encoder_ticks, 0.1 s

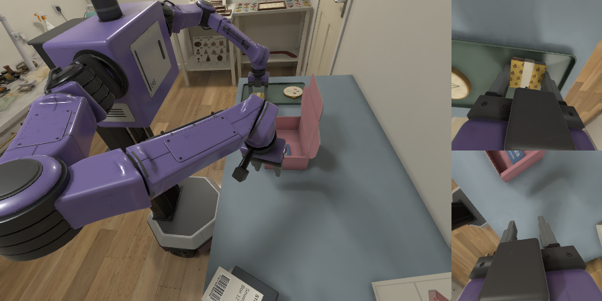R joints 106 69 66 119 -68 -76 -2, 472 -238 172, 17 20 -96, 94 -33 9, 46. L joints 63 71 91 108 -83 -82 -31, 435 338 19, 0 0 -100, -100 7 0, 64. Torso joints 775. Base. Camera 446 -588 623, -16 66 -73, 99 13 -10
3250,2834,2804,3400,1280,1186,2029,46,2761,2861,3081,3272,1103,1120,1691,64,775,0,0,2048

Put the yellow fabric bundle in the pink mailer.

3250,2834,2804,3400,1280,1186,2029,46,2766,2864,3082,3276,1108,1114,1693,54,775,0,0,2048
